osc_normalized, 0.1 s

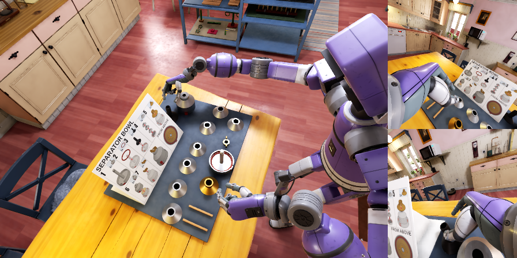R 709 -328 1056, 31 70 -64, 92 -40 0, 28, tips 15 17 124, 15 76 125, 6 43 74, -10 40 66. L 492 195 1227, 39 -68 -62, -87 -50 0, 6, tips 15 -32 125, 15 -62 125, 7 -44 74, -10 -40 66. Base. Camera 536 397 1874, 6 -55 -84, -100 2 -8

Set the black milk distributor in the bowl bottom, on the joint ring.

[0.004, 0.015, -0.019, 0.000, 0.000, 0.000, 0.44, 0.000, 0.019, 0.000, 0.003, -0.012, 0.002, 0.000, 0.000, 0.000, 0.000, 0.000, 0.000, 0.000, 0.000, 0.000, 0.000, 0.000, 0.000, 0.87, 0.000, 0.000, 0.000, 0.000, 0.000, 0.000, 0.000, 0.000, 0.000, 0.000, 0.000, 0.000, 0.000, 0.000, 0.000]
